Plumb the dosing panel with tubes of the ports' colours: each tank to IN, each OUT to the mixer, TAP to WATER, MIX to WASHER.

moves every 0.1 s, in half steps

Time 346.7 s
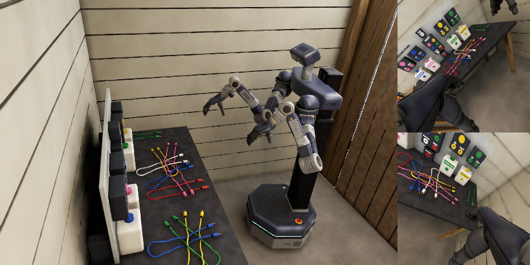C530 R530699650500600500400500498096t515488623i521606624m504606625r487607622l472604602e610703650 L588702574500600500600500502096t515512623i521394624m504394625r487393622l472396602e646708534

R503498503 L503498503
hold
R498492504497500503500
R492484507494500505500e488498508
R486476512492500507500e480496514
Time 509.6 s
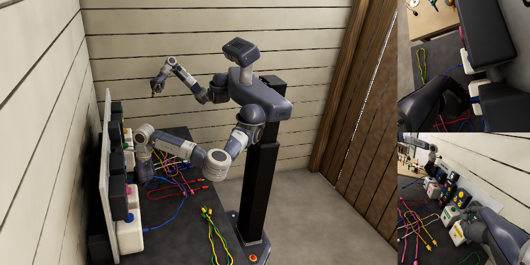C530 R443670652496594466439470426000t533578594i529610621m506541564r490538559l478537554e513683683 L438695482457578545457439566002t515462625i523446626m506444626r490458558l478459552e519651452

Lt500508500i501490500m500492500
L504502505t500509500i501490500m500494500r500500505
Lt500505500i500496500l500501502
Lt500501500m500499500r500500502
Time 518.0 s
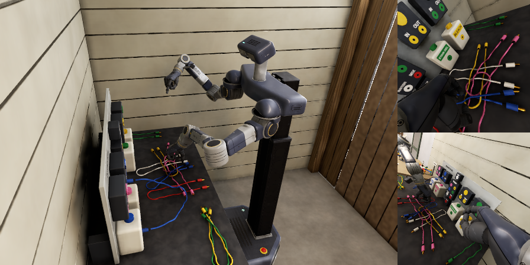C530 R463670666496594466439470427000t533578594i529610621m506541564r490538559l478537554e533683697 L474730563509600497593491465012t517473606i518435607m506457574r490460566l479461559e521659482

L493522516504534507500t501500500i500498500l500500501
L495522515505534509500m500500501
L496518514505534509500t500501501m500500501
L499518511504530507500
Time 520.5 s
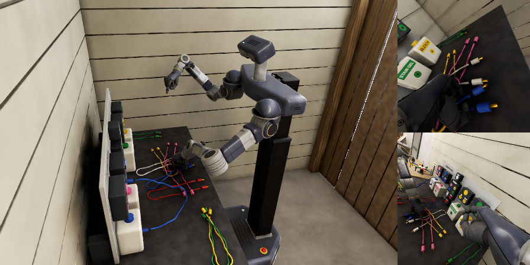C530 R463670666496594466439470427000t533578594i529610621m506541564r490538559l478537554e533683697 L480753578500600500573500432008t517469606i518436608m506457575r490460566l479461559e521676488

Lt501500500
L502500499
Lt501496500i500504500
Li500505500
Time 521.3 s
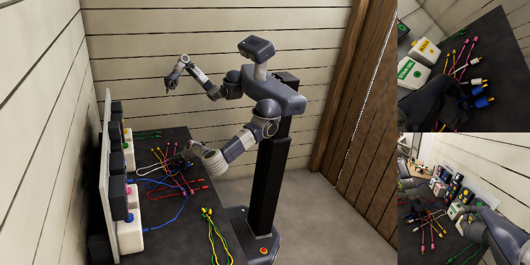C530 R463670666496594466439470427000t533578594i529610621m506541564r490538559l478537554e533683697 L480753578500600500573500432000t517465606i519443608m506457574r490460566l479461559e521676488

Lt500498500i500505500
Lt500497500i500505500
Lt500497500i500505499
Lt500501500i501506499
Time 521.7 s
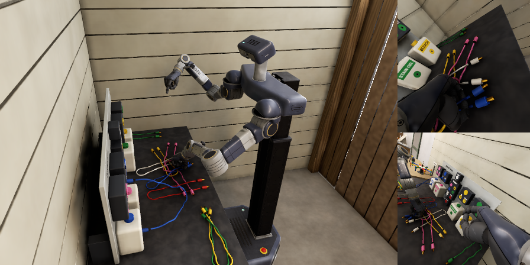C530 R463670666496594466439470427000t533578594i529610621m506541564r490538559l478537554e533683697 L480753578500600500573500432000t517464607i519446609m506457574r490460566l479461559e521676488

Lt500498498i501503498m500500499
Lt500495497i501505496m500500497r500499498l500500498
Li501505496r500500497l501500497
Lt500494498i501505497m500500497r500500497
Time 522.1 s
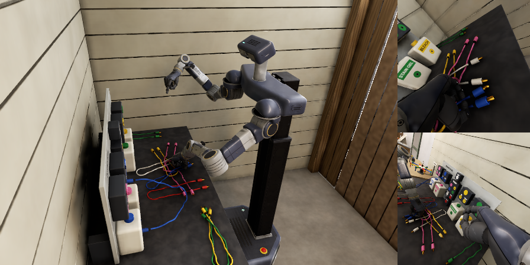C530 R463670666496594466439470427000t533578594i529610621m506541564r490538559l478537554e533683697 L480753578500600500573500432000t518465606i519447608m506457572r490459564l479461558e521676488

Lm500500497r500500497l501499497
Lm500500497r500500497
Lm500500497r500500497l500500498
Lm500500497r500500497l500500498
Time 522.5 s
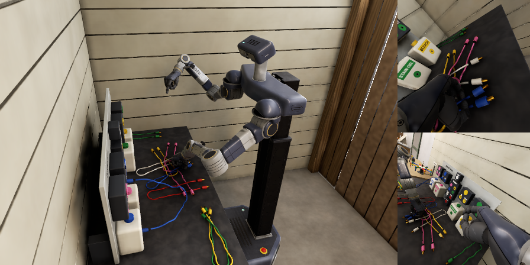C530 R463670666496594466439470427000t533578594i529610621m506541564r490538559l478537554e533683697 L480753578500600500573500432000t518465606i519447608m506457569r490460560l479460555e521676488

Lm500500497r500499498
Lm500500497l500499499
L502498499m500499498r499499499l500499499
L502494499r499499499
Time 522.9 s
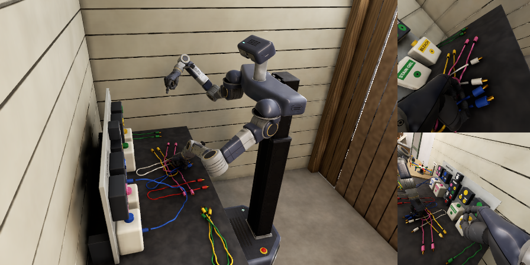C530 R463670666496594466439470427000t533578594i529610621m506541564r490538559l478537554e533683697 L480753578500600500573500432000t518465606i519447608m507456565r490459558l479460553e521676488

L502488499l500499499
L503484497500502500500r500499499
L503480497
L505478496500502500500
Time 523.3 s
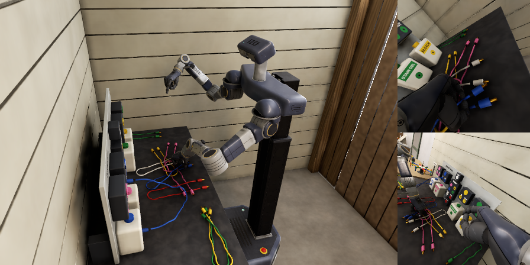C530 R463670666496594466439470427000t533578594i529610621m506541564r490538559l478537554e533683697 L480751578500600500573500432000t518465606i519447608m506456565r490458557l478459552e521674488

L510480487500508500500
L513484475500514500500
L517488462500522500500
L524492451502528499500
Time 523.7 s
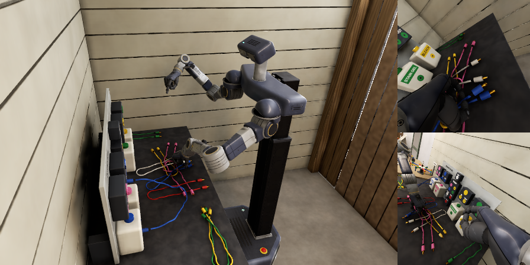C530 R463670666496594466439470427000t533578594i529610621m506541564r490538559l478537554e533683697 L482747573500600499565500424000t518465606i519447608m506456565r490458557l478459552e522667483

L528496447502530499500e509428474
L527502445500530500500
L527508448500528500500
L525514452500526500500
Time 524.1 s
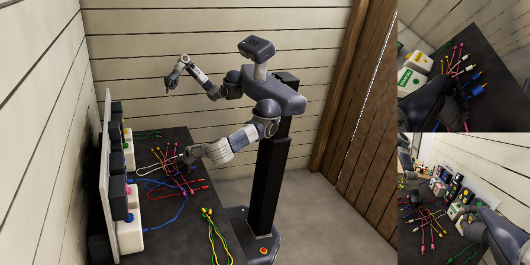C530 R463670666496594466439470427000t533578594i529610621m506541564r490538559l478537554e533683697 L487747562500600500549500413000t518465606i519447608m506456565r490458557l478459552e525654477

L521520466500520500500e529524472
L516526479500514500500e521538485
L511524488t500496499i500502498m500500502r500500502l501500501e513530491
L506520495t500499499i499498499m500500506r500503504l501501504e504520499
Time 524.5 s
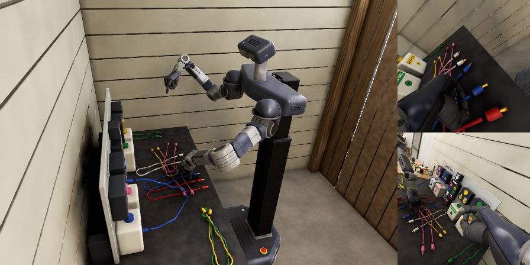C530 R463670666496594466439470427000t533578594i529610621m506541564r490538559l478537554e533683697 L491752556500600500538500407000t518465607i519447608m506456565r490458557l478459552e530659473

L503514497t499507500i498488499m500502508r500502507l501502506e498514504
Lt500501500i499494499m500502505r500501504e500504500
L503500500t500509501i499488500m500501504r500500502l500501504
Lt500508500i499491500r500500502
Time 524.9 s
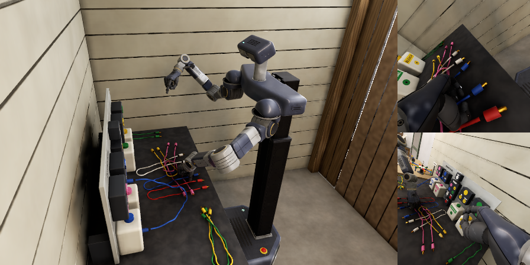C530 R463670666496594466439470427000t533578594i529610621m506541564r490538559l478537554e533683697 L491754555500600500537500407004t517468607i518438608m507458572r490460563l479461558e530661473

Lm500499502
Lr500500502
hold
Lt500501500
hold
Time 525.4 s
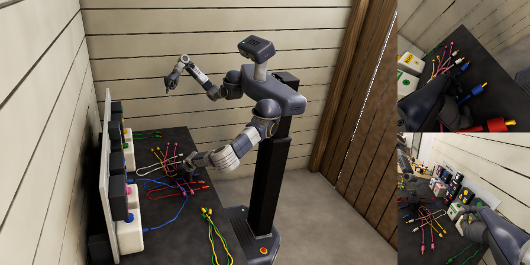C530 R463670666496594466439470427000t533578594i529610621m506541564r490538559l478537554e533683697 L491754556500600500537500407017t517476606i517430608m507457574r490460566l479461559e530661474

Lt500501500
hold
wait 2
L502494499
L502486499
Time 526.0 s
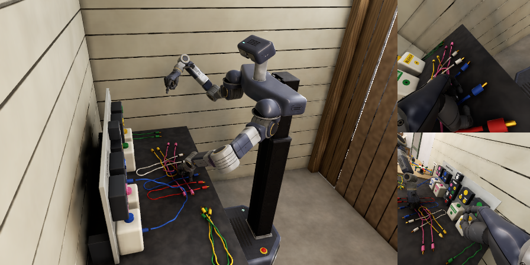C530 R463670666496594466439470427000t533578594i529610621m506541564r490538559l478537554e533683697 L491754556500600500537500407018t517476606i517430608m507457574r490460566l479461559e530660473

L502478499
L497470500t500497499i500503499m500500499r500500499l500500499
L490466501t500498500i500503500m499500500r500500501l501500500
L481466503i500502500m500500499r500499500l500500499e495490504
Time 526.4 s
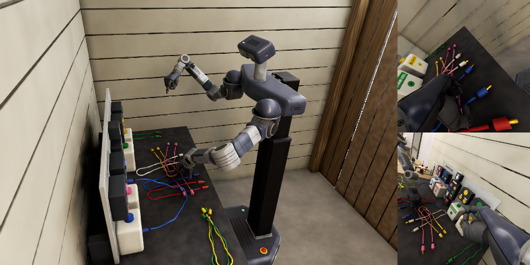C530 R463670666496594466439470427000t533578594i529610621m506541564r490538559l478537554e533683697 L490748556500600500537500407015t517475606i517432607m506457574r490460565l479461559e530657473

L474466504m500500501r500500501l500500501e492492507
L479474503t500499500i500502500m500500499r500500499l500500499e495496504
L486484502i500500501m500500501r500500501l500500501e497500503
L494492500i500500501e497498503
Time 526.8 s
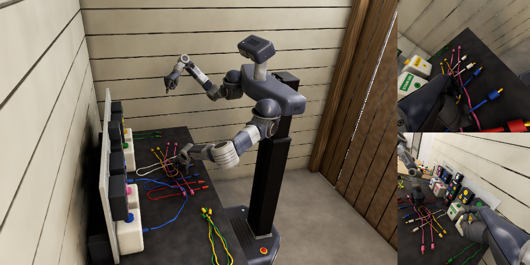C530 R463670666496594466439470427000t533578594i529610621m506541564r490538559l478537554e533683697 L485742557500600500537500407014t517474606i517433608m506457574r490460566l479461559e529656473

Li500499500
L502498499
Lt500501500r500500499
L502498499
L498488501500502500500
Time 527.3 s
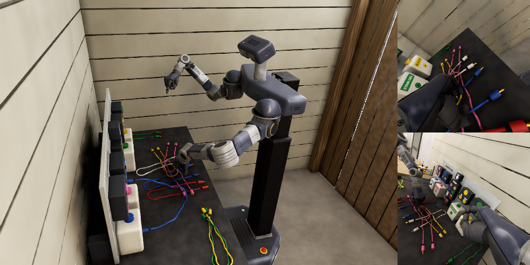C530 R463670666496594466439470427000t533578594i529610621m506541564r490538559l478537554e533683697 L484742557500600500537500407014t517474606i517432608m506457575r490460566l479461560e529655474

L491476505500506500500t500499500i500501500
L471466512500510500500
L449462517500514500500t500500501
L430470520500516500500t500499500e464524538
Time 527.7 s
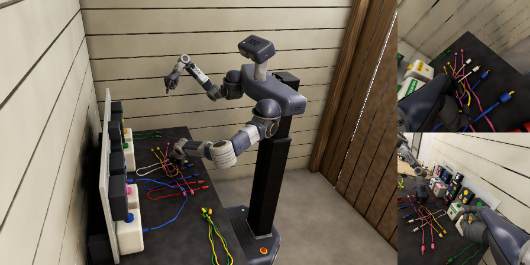C530 R463670666496594466439470427000t533578594i529610621m506541564r490538559l478537554e533683697 L477736559500600500531500405013t517473606i517433608m506457575r490460566l479461560e526657476

L418484518501516502500e458530549
L414498510501514502500e460530552
L422506504500512500500
L436512502500510500500
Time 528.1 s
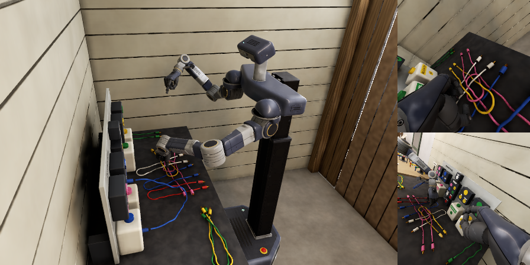C530 R463670666496594466439470427000t533578594i529610621m506541564r490538559l478537554e533683697 L459734562501600500520500402013t517473606i517433608m506457575r490460566l479461560e518663487

L453516501501508502500
L472514498
L486508499
hold
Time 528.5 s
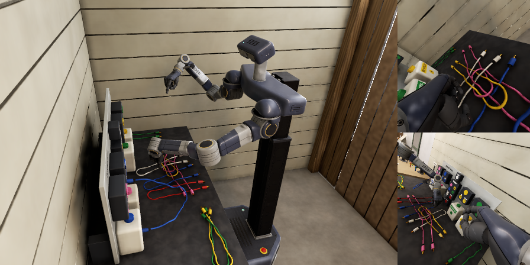C530 R463670666496594466439470427000t533578594i529610621m506541564r490538559l478537554e533683697 L452737562500600500516500401013t517473606i517433608m506457575r490460566l479461560e514667494

L502500499
hold
L503500500500502500500
hold
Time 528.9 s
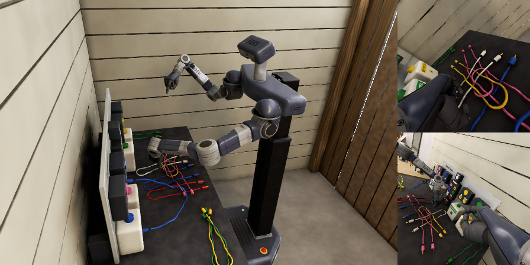C530 R463670666496594466439470427000t533578594i529610621m506541564r490538559l478537554e533683697 L451738563500600500515500401013t517473606i517433608m506457575r490460566l479461560e514668495

hold
L510504499
L517512501500498500500t500498500i500503499m500500499r500500499l500500499
L527522503t500497500i500503500r500500501e508506491
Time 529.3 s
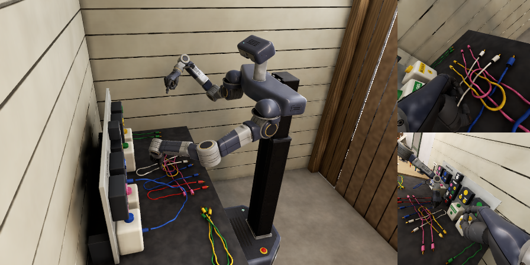C530 R463670666496594466439470427000t533578594i529610621m506541564r490538559l478537554e533683697 L453739563500600500516500401012t517472606i517433608m506457574r490460566l478461560e515668494

L534528503498498501500t500499499i500502499r500500499e510506487
L534530503t500498500i500502500r500500501l501500500e511512488
L530530504500498500500t500499500r500500499e509514492
L518526503t500499501m500500501r500500501e506512498
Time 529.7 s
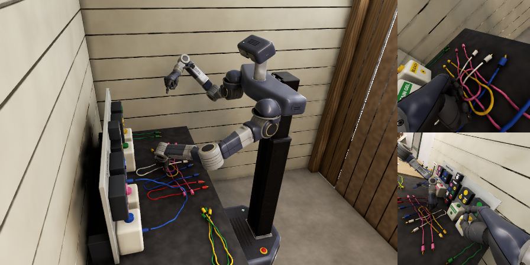C530 R463670666496594466439470427000t533578594i529610621m506541564r490538559l478537554e533683697 L459746564500600500517500401008t517470606i518436607m506457574r490460566l479461559e517670491

L508522501t500499500i500502500m500499500r500500499
L506518500t500501500i500500501m500500501r500500501
L504516499t501500500
L502512499t501500500
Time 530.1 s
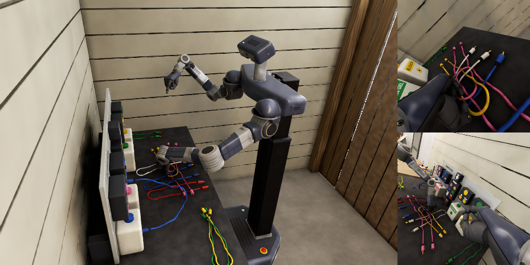C530 R463670666496594466439470427000t533578594i529610621m506541564r490538559l478537554e533683697 L460751564500600500517500402008t518470606i518436608m506457574r490460566l479461559e518673492

L502508499i500500499
hold
L502500499t499500500
Lt499496500i500504500
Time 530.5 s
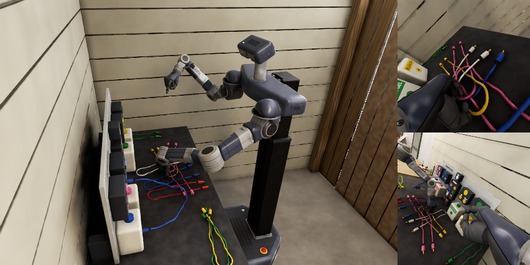C530 R463670666496594466439470427000t533578594i529610621m506541564r490538559l478537554e533683697 L460752564500600500517500402007t518469606i518436607m506457575r490460566l479461559e518674492

Lt499495500
Li501505500
Li500505500
Li500505500
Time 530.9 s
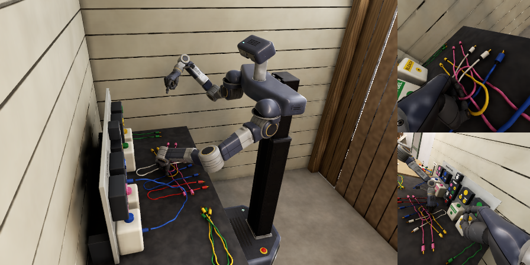C530 R463670666496594466439470427000t533578594i529610621m506541564r490538559l478537554e533683697 L460752564500600500517500402000t517465606i518442608m506457575r490460566l479461559e518674492

Lt500499500i500505500
Lt501498500i501505500
Lt501497500i501506499
Lt500497500i501506499
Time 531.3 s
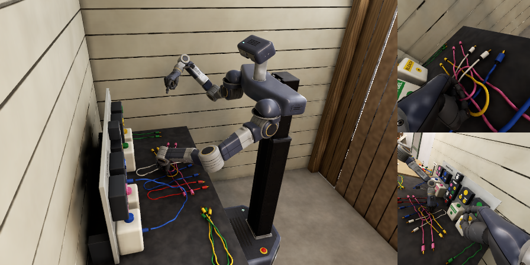C530 R463670666496594466439470427000t533578594i529610621m506541564r490538559l478537554e533683697 L460752564500600500517500402000t518464607i519445609m506457575r490460566l479461559e518674492

Lt500496500i500502499
Lt500499499i500502498
Lt500497498i501505497m500500498r500500498l500500499
Lt500496497i501507496m500500497r500500497l500500497
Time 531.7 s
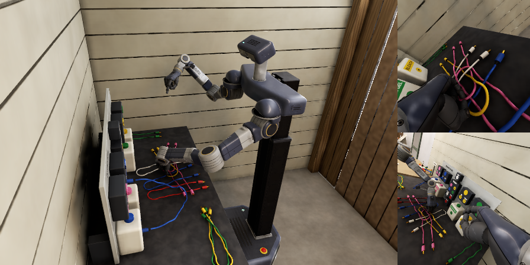C530 R463670666496594466439470427000t533578594i529610621m506541564r490538559l478537554e533683697 L460752564500600500517500402000t517463607i519445609m506457574r490460565l479461559e518674492

Lm500500497
Lt500496498m500500497r500500497
Lm500500497r500500497l500500498
Lm500500497l500499498
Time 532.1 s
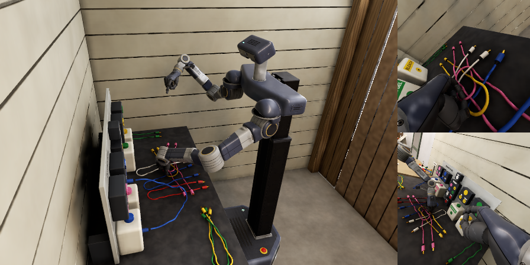C530 R463670666496594466439470427000t533578594i529610621m506541564r490538559l478537554e533683697 L460752564500600500517500402000t518463607i519446609m507457570r490460562l479461556e518674492

Lm500500497r500500497l500499498
Lm500500497r500500497l500499498
Li501505497
Lt500498499i501502498m500500501r500500501l501500500
Lt500501499i500497499l500500503
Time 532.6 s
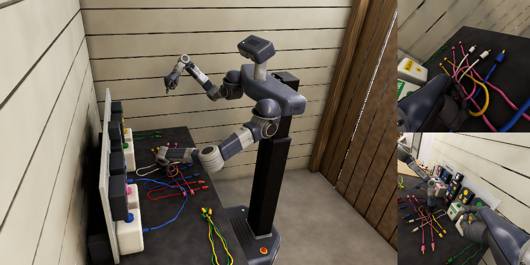C530 R463670666496594466439470427000t533578594i529610621m506541564r490538559l478537554e533683697 L460752564500600500517500402000t518463607i519446609m507457567r490460559l479459553e518674492

Lt500503500i499494499m500500507r500499505l500501504
Li499494499
Lt500503501m500500502r500500504
L503500500m499499502l500500502
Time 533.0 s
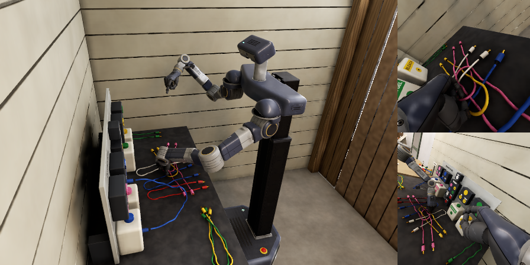C530 R463670666496594466439470427000t533578594i529610621m506541564r490538559l478537554e533683697 L460752564500600500517500402002t518465606i518440607m507457573r490459564l478460557e518674492

L503504500
L503508500r500500501
L503508500i500501500m500500501
Ll501501501
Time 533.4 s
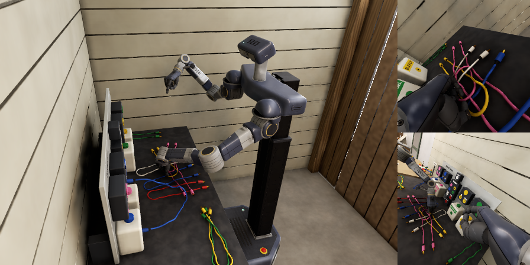C530 R463670666496594466439470427000t533578594i529610621m506541564r490538559l478537554e533683697 L460752564500600500518500402004t517466606i518439607m506456574r491460565l478460559e518674493

Lt500499500
Lt501496499i501503499m500500497r499500498l501500498
Lr500500497
Lm500500497
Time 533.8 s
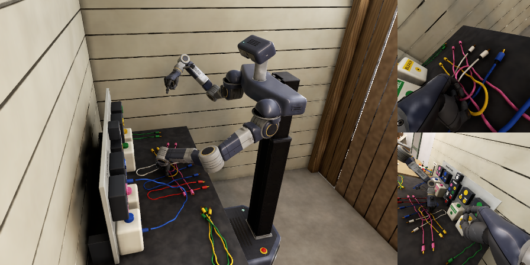C530 R463670666496594466439470427000t533578594i529610621m506541564r490538559l478537554e533683697 L460753564500600500518500402002t518465605i519441607m506456572r490460564l479461558e518674493

Li500502499m500500497r500500497l500500497
Lm500500497r500500497
Lm500500497
Lt500497500m500500497r500500497l500499498
Lm500500497l500499498
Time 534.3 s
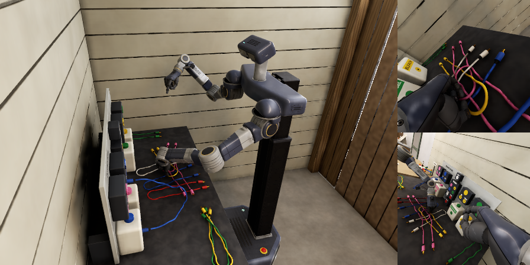C530 R463670666496594466439470427000t533578594i529610621m506541564r490538559l478537554e533683697 L460753564500600500518500402000t518465605i519442606m506456568r490460560l479460555e518674493

Li500502500m500500497r500499498
Lm500499498l500499498
Lt501494499i501504499r499498499l500499499
L501502502t501490497i501507497
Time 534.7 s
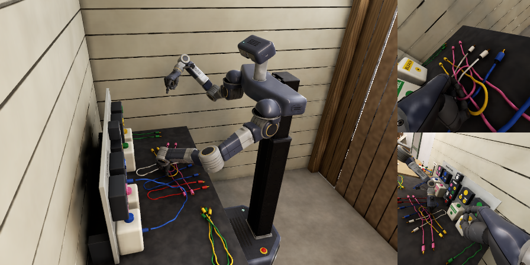C530 R463670666496594466439470427000t533578594i529610621m506541564r490538559l478537554e533683697 L460753564500600500518500402000t517464605i519443607m506456565r490459558l478459552e518674493

Lt501489496i501508496m500500499r499499499l500500499
Lr500499498
Lt501491496l500500499
Lt501491496m500499499
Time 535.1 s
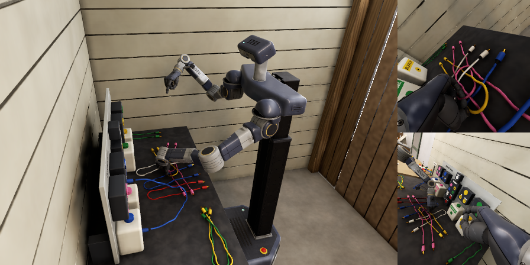C530 R463670666496594466439470427000t533578594i529610621m506541564r490538559l478537554e533683697 L460753564500600500517500402000t518461605i519445606m506456564r490458556l478459551e517674493

Li502508496
Lt501491496
hold
Lt500490496
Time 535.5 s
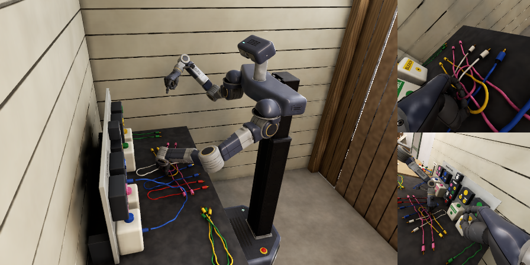C530 R463670666496594466439470427000t533578594i529610621m506541564r490538559l478537554e533683697 L460753564500600500518500402000t519461605i521445606m506455563r490457556l478459551e517674493

Lt500490496
hold
R499504490500498500500 L506500500
R497512479501494502500 L506498500i500508495
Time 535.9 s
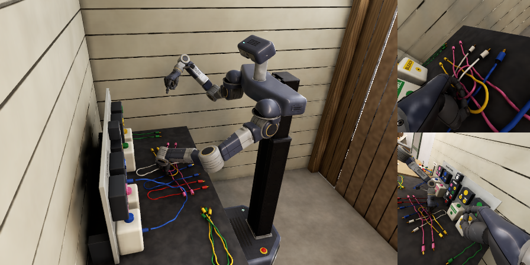C530 R463671666496594466439470426000t533578594i529610621m506541564r490538559l478537554e533683697 L460752564500600500517500402000t519461605i521445607m506455563r490457556l478459551e518674493

R496524456503488503500 L506496498
R497532432503482503500 L506490495i500509495
R498534415501480504500 L506484495t501490495
R503536408501480504500e484530475 L508480493
